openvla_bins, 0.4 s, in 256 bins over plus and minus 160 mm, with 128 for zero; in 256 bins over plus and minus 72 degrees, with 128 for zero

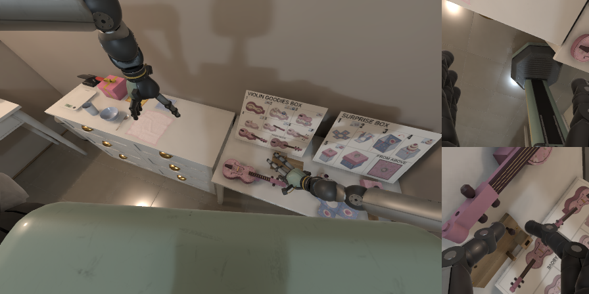R 289 132 728, -34 -7 94, -50 -83 -24, 22, tips 0 -21 145, 23 99 132, 0 19 146, -23 103 129. L -238 -126 545, 0 51 86, 100 5 -3, 126, tips 0 76 145, 23 -74 147, 0 -74 147, -23 -74 147. Base. Camera 798, 0 -51 -86

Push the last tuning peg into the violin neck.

140 107 150 105 96 181 43 128 128 128 128 128 128 128 128 128 128 128 128 128 128 128 128 128 128 255 128 128 128 128 128 128 128 128 128 128 128 128 128 128 128
